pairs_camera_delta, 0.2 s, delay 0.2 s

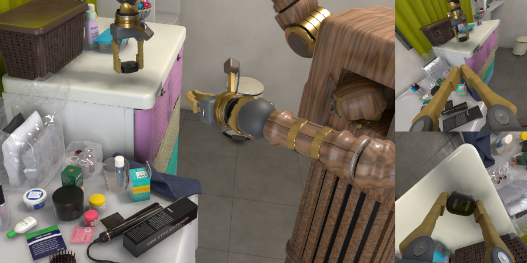R -199 -193 1210, -6 85 52, -84 24 -49, 52. L -8 -72 902, -54 -24 81, 84 -23 49, 0. Camera 759, 7 -85 -52

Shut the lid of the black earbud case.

R: position x=-16 y=+13 z=+38 rotation rx=+0.3 ry=-0.1 rz=+0.3 grip=-12 | L: position x=+0 y=+0 z=+0 grip=+1
